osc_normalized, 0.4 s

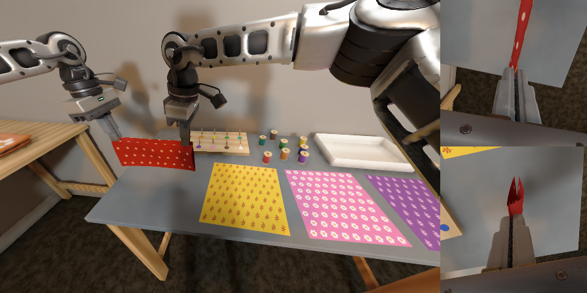R 472 38 193, 3 12 -99, -97 24 0, 2. L 524 241 192, -3 -12 -99, -97 24 0, 2. Base. Camera 126 -11 423, 79 -11 -60, -14 -99 0

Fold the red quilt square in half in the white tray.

[0.000, -0.004, 0.002, 0.000, 0.000, 0.000, 0.99, -0.001, -0.005, 0.000, 0.000, 0.000, 0.000, 0.98, 0.000, 0.000, -0.141]
